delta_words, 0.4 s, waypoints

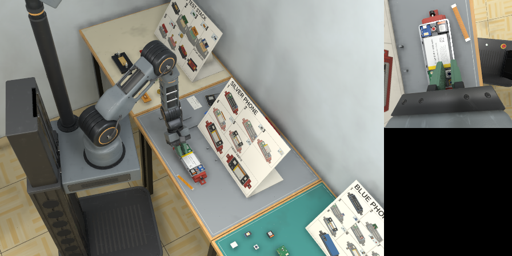R 41 1500 1011, 29 82 -49, -86 0 -51, 15. Base. Camera 1560, 5 80 60, 100 -6 0

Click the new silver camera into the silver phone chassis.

R down 3 tipaway 0 close 8 B500500500
